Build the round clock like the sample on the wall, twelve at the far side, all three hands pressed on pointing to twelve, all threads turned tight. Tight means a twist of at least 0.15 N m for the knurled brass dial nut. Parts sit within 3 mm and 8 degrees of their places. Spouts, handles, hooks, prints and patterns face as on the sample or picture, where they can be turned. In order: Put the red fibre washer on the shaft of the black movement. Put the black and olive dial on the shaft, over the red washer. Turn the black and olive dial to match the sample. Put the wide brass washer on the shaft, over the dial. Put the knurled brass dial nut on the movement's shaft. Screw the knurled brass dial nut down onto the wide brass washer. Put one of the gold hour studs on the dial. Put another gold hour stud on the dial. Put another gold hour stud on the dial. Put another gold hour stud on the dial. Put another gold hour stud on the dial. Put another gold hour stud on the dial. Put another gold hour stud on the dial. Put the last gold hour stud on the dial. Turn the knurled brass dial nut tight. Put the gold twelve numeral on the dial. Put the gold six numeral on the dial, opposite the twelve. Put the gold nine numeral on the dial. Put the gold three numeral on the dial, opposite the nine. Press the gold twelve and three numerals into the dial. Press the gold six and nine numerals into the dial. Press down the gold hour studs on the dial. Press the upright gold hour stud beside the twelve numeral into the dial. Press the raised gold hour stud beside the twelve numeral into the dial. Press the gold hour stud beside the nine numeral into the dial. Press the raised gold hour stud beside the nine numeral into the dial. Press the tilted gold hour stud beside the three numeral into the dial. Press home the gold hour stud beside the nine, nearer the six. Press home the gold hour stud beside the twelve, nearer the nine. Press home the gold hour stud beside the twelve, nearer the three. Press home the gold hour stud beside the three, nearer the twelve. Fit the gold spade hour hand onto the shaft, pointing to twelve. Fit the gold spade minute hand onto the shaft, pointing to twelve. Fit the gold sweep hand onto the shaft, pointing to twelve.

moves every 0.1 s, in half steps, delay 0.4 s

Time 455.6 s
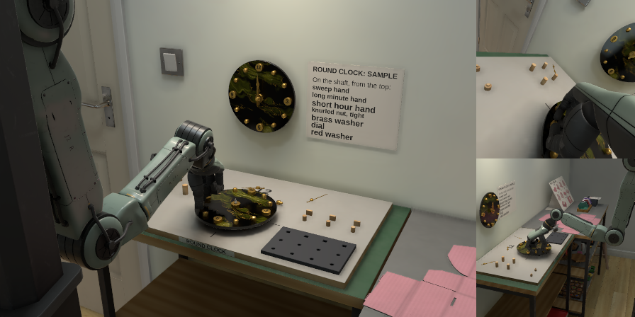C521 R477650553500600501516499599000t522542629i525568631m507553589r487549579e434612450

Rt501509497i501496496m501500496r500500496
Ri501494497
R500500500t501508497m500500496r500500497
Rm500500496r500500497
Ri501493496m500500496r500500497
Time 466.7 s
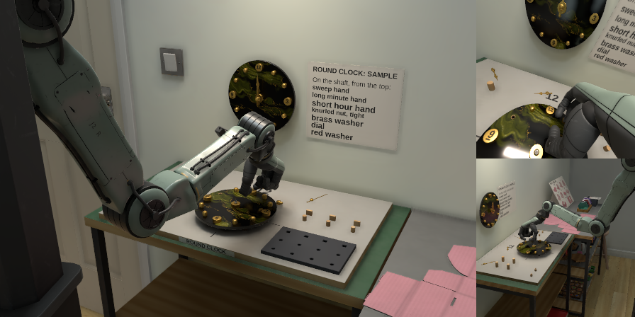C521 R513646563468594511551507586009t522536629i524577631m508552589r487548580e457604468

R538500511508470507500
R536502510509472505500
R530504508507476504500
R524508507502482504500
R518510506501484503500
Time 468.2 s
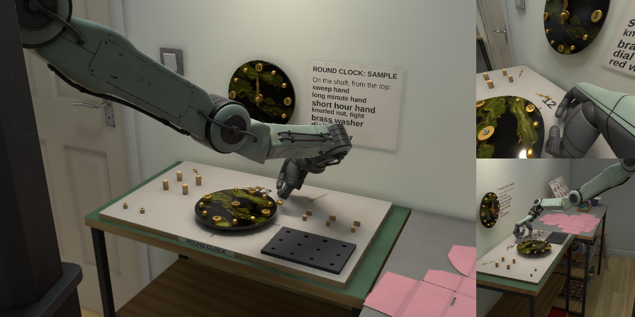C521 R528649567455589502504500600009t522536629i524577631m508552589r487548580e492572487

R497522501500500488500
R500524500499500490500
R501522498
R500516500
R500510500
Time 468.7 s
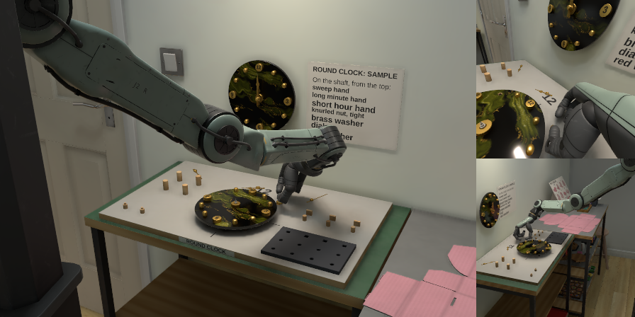C521 R528654567463593502504500600009t522536629i524577631m508552589r487548580e488578485

hold
hold
hold
hold
Rt500501500i500498500
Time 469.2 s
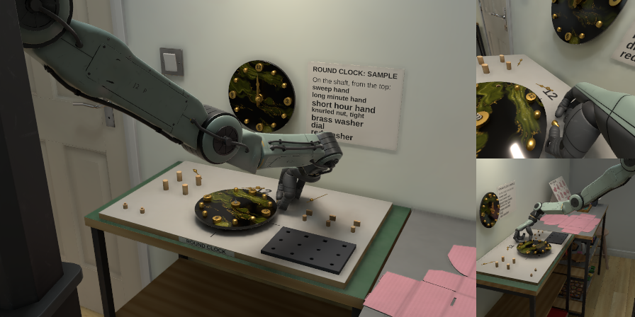C521 R528658567464593501504500600009t522536629i524577631m508552589r487548580e488577486

Rt500504500i500495500
Ri500495500
Ri500495500
Rt500502500i501495500
Ri501495500
Rt500503500i501495500
Rt500500499i500499499
Rt501502498i500498498m500500498r500500498
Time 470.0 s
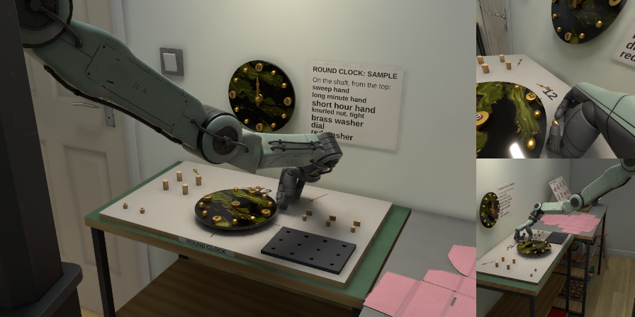C521 R528658567464593501504500600002t522540629i524570631m508552589r487548580e488577486

Rt501503498i500497497m500500496r500500496
Ri500498499
Ri500497500m500500496r500500496
Rm500500496r500500497
R500498500i501497499m500500496r500500497
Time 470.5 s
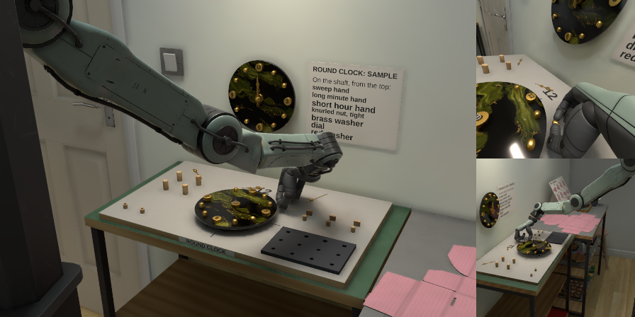C521 R528658567464593501504500600000t522541628i525567630m508552588r487549578e488577486

R500494500m500500497r500501497
R500490500
R498484499t500503499i500497498m500501498r500501498
R498478499r500501499
R500476500
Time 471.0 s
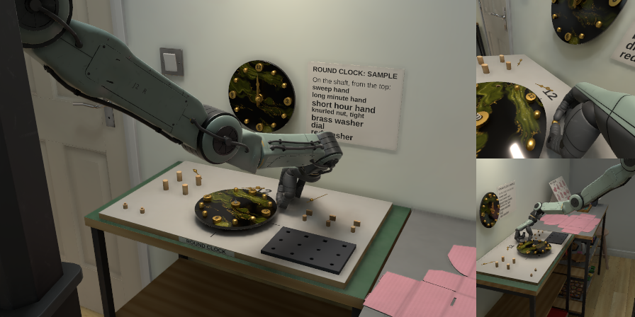C521 R528658567464593501504500600000t523541628i525567631m508552582r487549573e488578486

R500474500m500500499r500501499
R500478500
R498488499i501496498m500500499
R500496500r500500499
Rt500504499m500501499
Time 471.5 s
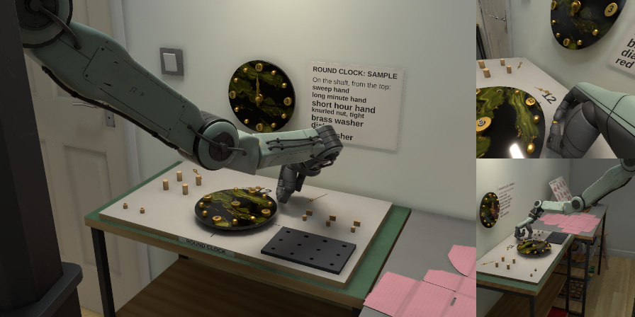C521 R528652567465594502504500600000t522541628i525567631m508553579r487550570e486580484

hold
R500498500500502500500m500500499
R500488500500508500500m500500499r500501499
R496478500500516500500
R485476498500522500500m500500499
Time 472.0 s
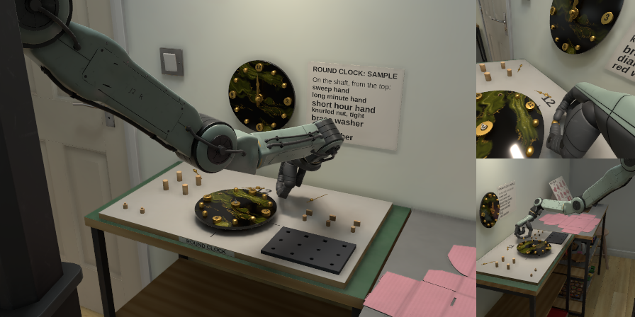C521 R528650567464593501504500600000t522541628i525567631m508554578r487551569e486581484

R473482495500526500500
R461488496500530500500
R452494495500534500500
R450498494502536501500
R450500494502536501500
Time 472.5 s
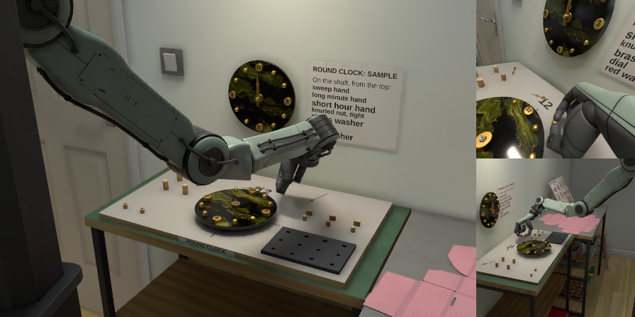C521 R526646567465593506517500598000t522541629i525567631m508554577r487552568e477590478

R448500493499536502500
R447500495499536502500
R449500496500536500500
R449502496500536500500
R449502496500536500500
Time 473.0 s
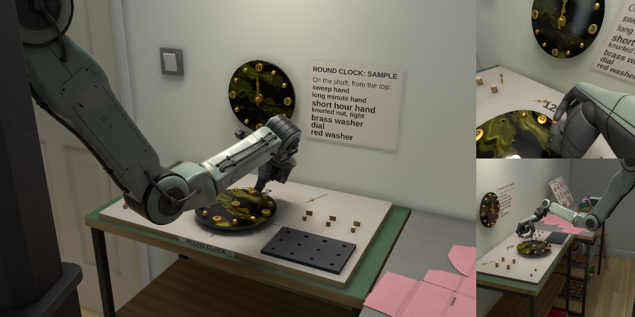C521 R514644566469593518549500587000t522541629i525567631m509554576r487552568e457604467

R449500496500536500500
R449500496500536500500
R447502495500538500500
R446502496499538502500
R446500496499536502500
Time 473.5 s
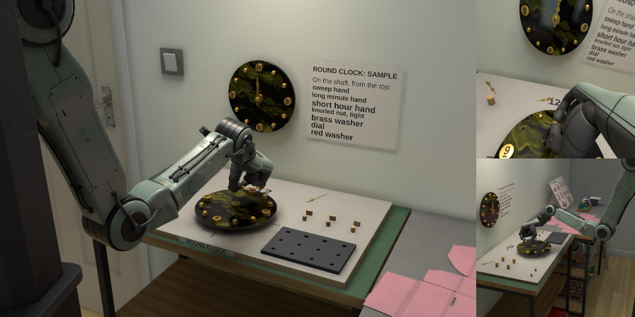C521 R500644565477593527576500565000t522541629i525567631m509554576r487552568e441610458

R448500497500536500500
R446500496500536500500
R446500496500536500500
R446500496500538500500
R446502496499538502500
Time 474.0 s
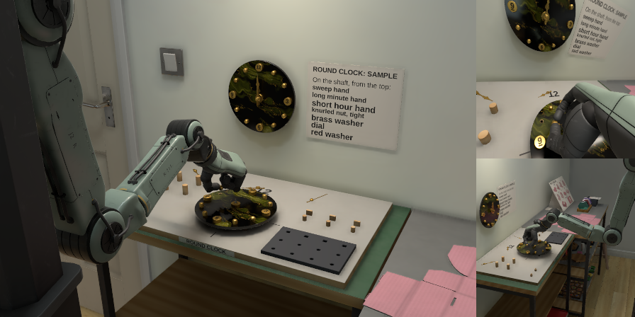C521 R486644564488593534594500535000t522541629i525567631m509554576r487552568e433612453

R447502499499536502500
R447502499499536502500
R446502496499536502500
R447508499499536502500
R450520498498536503500
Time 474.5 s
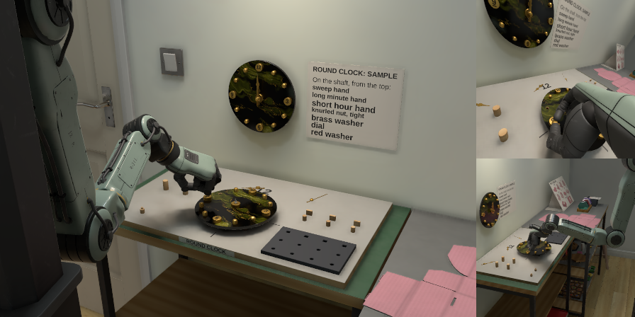C521 R472644563501593536600499500000t522541629i525567631m509554576r487552568e429611455

R459532499498534503500
R477546500497530501500
R490548501497524501500
R497534501499516502500
R500520500
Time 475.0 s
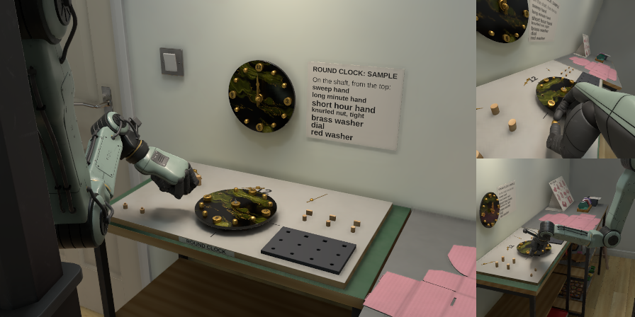C521 R458647562513593534594500466000t522541629i525567631m509554576r487552568e425609465

R500516500499502502500
R500512500
R500508500
hold
hold
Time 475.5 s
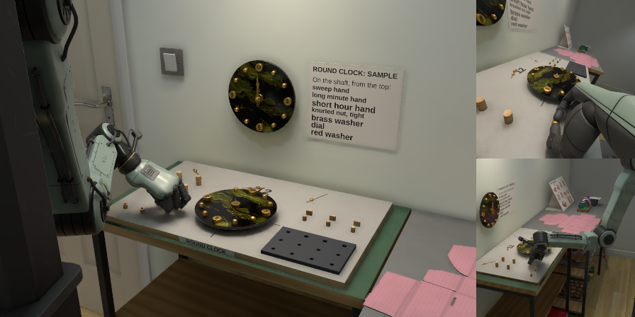C521 R456656562518593531587499451000t522541629i525567631m509554576r487552568e424608470

hold
Rt500502499i500498499
Rt501500500i500499500
Rt500499500i500501500
hold
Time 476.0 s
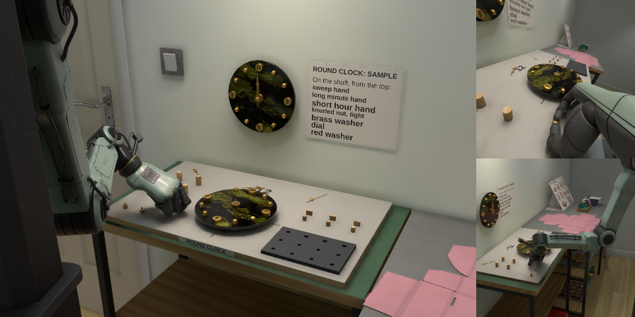C521 R456658562518593531587500451000t522541628i525567631m509554576r487552568e424608470

Rt500498500i500502500
Rt500498500i500502500
Rt500495500i499505500m500500501r500500501
Rt500495500i499508500m500499506r500498505
Rt500497500m500500507r500499506
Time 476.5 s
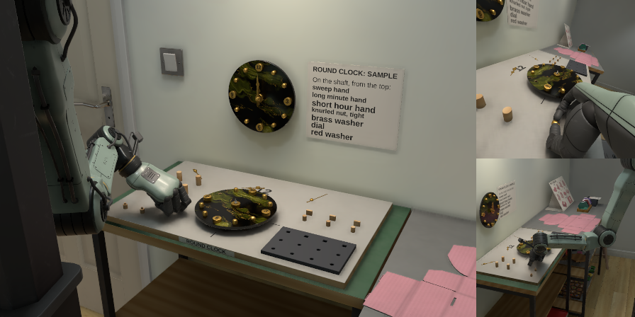C521 R456658562518593531587500451002t522540629i525568631m509554576r487552568e424608470

Rm499500507r500499506
R500498500t500501500m499500507r500499506
R500494500m500499506r500498505
R500488500
R501482498m500500502r500499502
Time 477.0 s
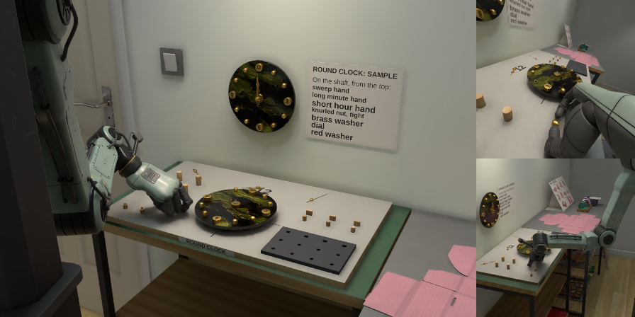C521 R456658562518593531587500451010t522535628i524577631m508553583r487550574e424608470

R501484498r500500501
R500492500
hold
hold
hold
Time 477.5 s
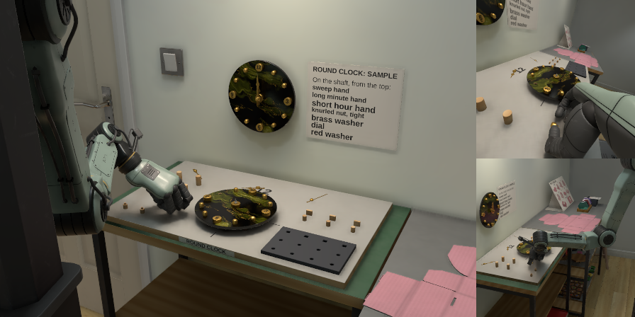C521 R457654561518593531587500451009t522536628i524577631m508552589r487548579e424608470

R500496500500492500500
R501492498502484501500
R501490498502474501500
R503486499501468498500
R503486499501466498500
R503488499503464499500
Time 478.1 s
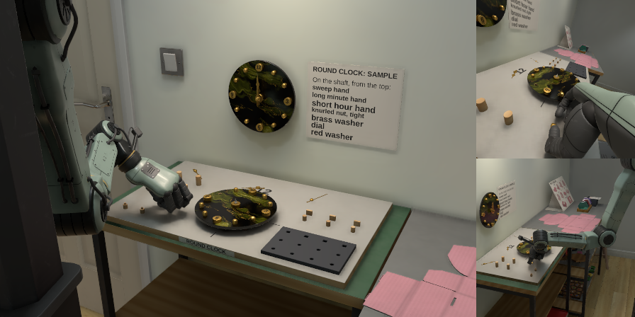C521 R456654562516593532589500455009t522536628i524577631m508552590r487548580e425608467

R503492499503464499500
R503498499502464501500
R503500499502464501500
R503500499502464501500
R503498499503462499500
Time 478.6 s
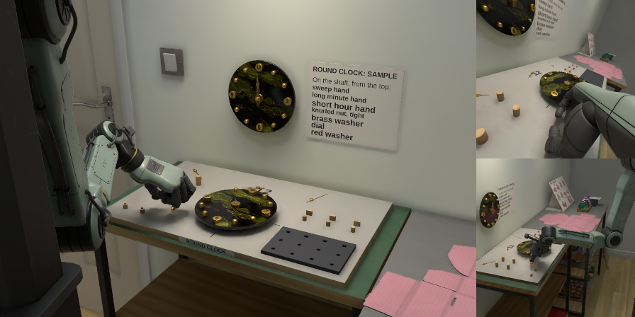C521 R457650562506593536599500484009t522536628i524577631m508552590r487548580e426611456

R503498499503464499500
R503498499502464501500
R503498499502464501500
R503500499502464501500
R502500501502464501500
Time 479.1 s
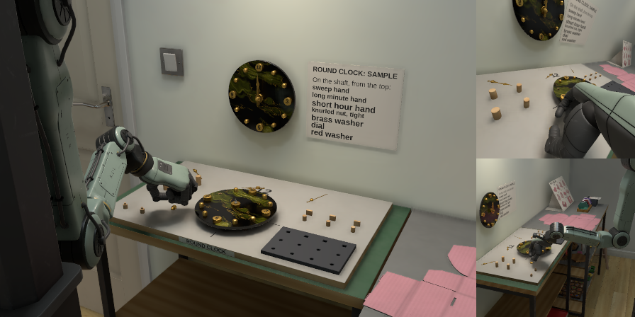C521 R457650562493593537598500520009t522536628i524577631m508552590r487548580e428612445

R502500501502464501500
R502498501502464501500
R503498502502464501500
R503500502502464501500
R501500503502464501500
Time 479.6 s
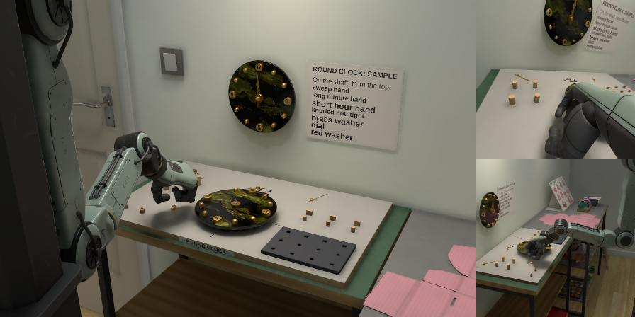C521 R457650562479592533586501552009t522536628i524577631m508552590r487548580e428613440

R501500503502464501500
R502500501502462501500
R502500501502462501500
R501500503502464501500
R501500503500464500500
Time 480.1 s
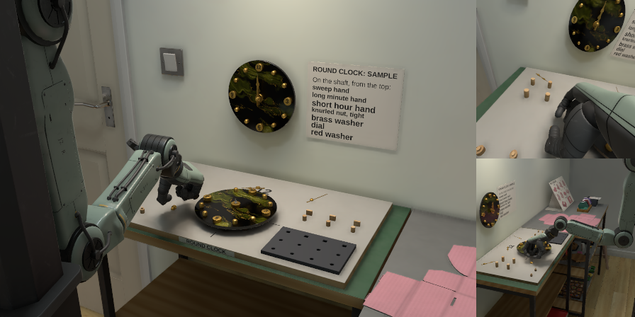C521 R456650562468592524560500580009t522536628i524577631m508552590r487548580e429613443

R501500503499464502500
R501500503499464502500
R501500503499464502500
R500500504499464502500
R500500504499464502500
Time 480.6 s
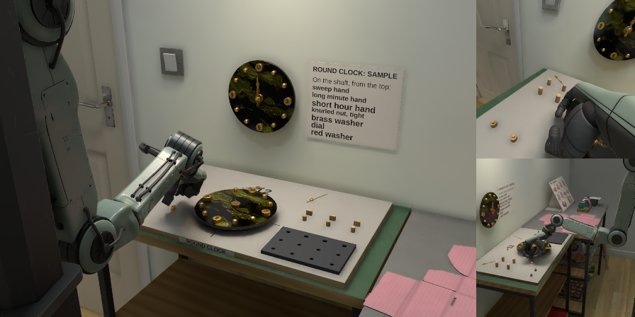C521 R456650562461591513532500595009t522536628i524577631m508552590r487548580e434612450

R501500503499464502500
R501500503499464502500
R501500503499464502500
R500500504499464502500
R500502504499464502500
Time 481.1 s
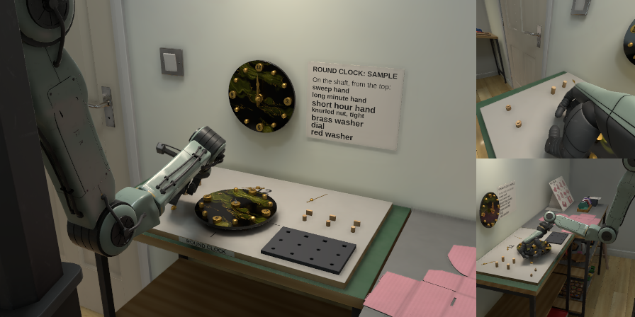C521 R456650562458591498498501600009t522536628i524577631m508552590r487548580e441609461

R499502502500464500500
R499500502500464500500
R498500503499462502500
R498500503499462502500
R498500503499464502500
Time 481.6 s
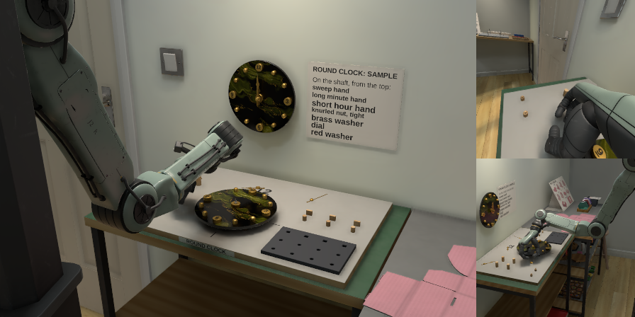C521 R456650562460590482460501592009t522536628i524577631m508552590r487548580e449604474

R499502502499464502500
R499506502499464502500
R498510503500466500500
R498512503500468500500
R497512501500474500500
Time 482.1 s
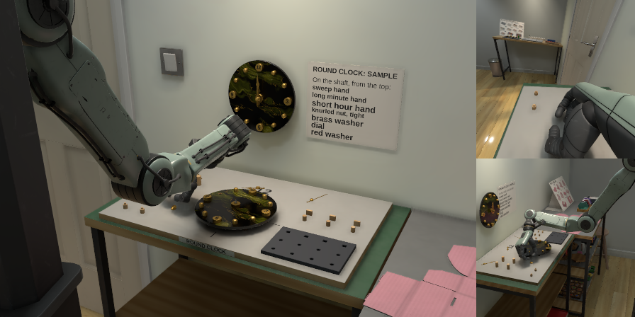C521 R456651563468589469431500572009t522536628i524577631m508552590r487548580e456595487

R499508502500482500500
R499506502500488500500
hold
R500500500
hold
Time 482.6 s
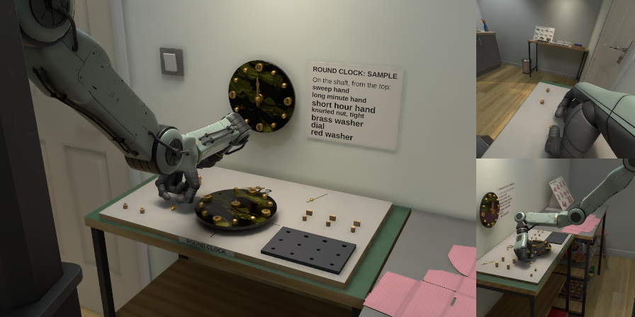C521 R456654563476589462415500552009t522536628i524577631m508552590r487548580e459586499

hold
R500506500500504500500
R500514500500508500500
R501516498
R500514500
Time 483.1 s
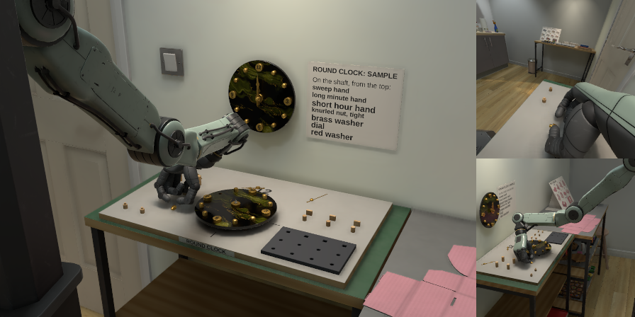C521 R456654563477589461413500549009t522536628i524577631m508552590r487548580e459585500

R500510500
R500506500
hold
R500500500
hold
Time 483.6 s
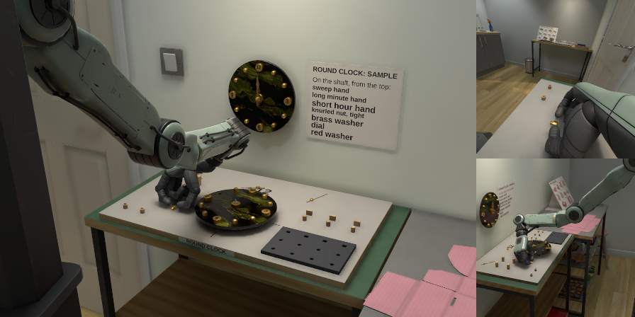C521 R456657563476589461415499552009t522536628i524577631m508552590r487548580e460585500

hold
Rt500501500i500497499
Rt500504500i500494499
hold
Ri501495500
Rt500502500i501495500
hold
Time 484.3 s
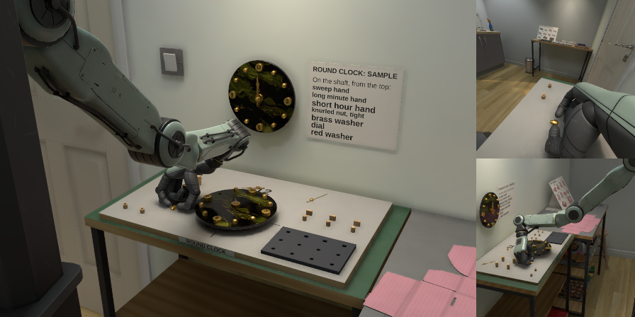C521 R456658563476589461415500552007t522537629i524574630m508552590r487548580e460585500

Rt500503500i500495500
Rt500499500i499500500
Rt500501499i500498499m500500498r500500499
Rt501503498i501497498m500500496r500500496
Rt501505498i501496498
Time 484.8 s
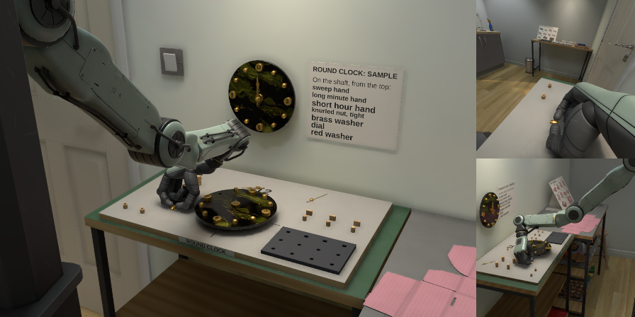C521 R456658563476589461415500552000t522541629i525567631m508552590r487548580e460585500

Rm500500496r500500496
Rt500503499i500497499m500500496r500500497
R500496500t500502500i500498499m500500496r500500497
R500492500m500500497r500501498
R500490500m500500499
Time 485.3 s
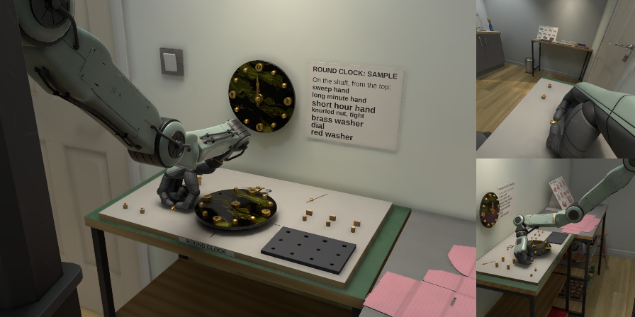C521 R456658563476589461415500552000t523541628i525567630m508553585r487548576e460585500

R500488500
hold
R500496500
hold
hold
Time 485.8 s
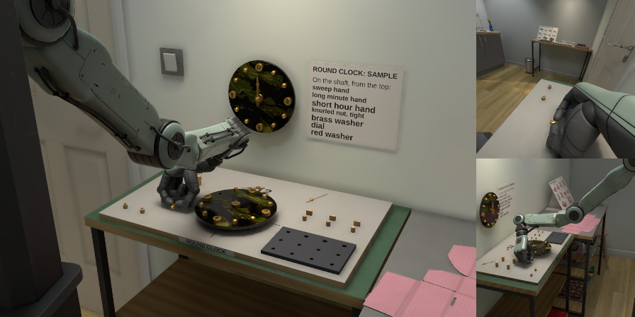C521 R456656563476589461415500552000t523541629i525567631m508553581r487549572e459586499

R500480500
R500458500
R508446502503502495500
R516446505507504492500i501497499m500500501
R520462505514506485500
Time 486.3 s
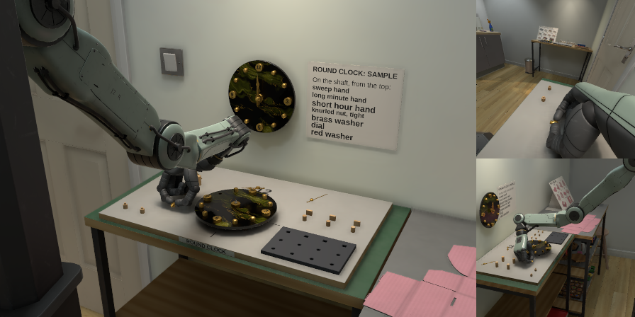C521 R456654563476589461415499552000t523541629i525567631m508553581r487549572e459587499

R521484503518508478500t500503499i501496498m500500499r500501499
R521496503521508475500m500500497r500501498
R520498505523508476500t500504498r500501497
R519498504521510475500m500501497r500501497
R519500504521510475500m500501497
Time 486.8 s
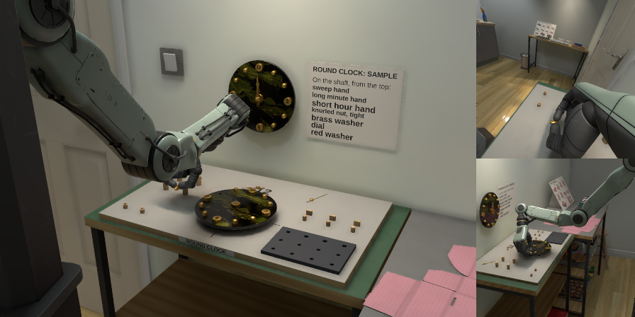C521 R461643564487596474418505557000t523541629i525567631m508553581r487550572e456593492

R519500504521510475500r500501498
R519500504522510474500
R519502504524508475500t500503499r500500501
R519502504524508475500m500500501
R519502504522510474500t500504498r500500501
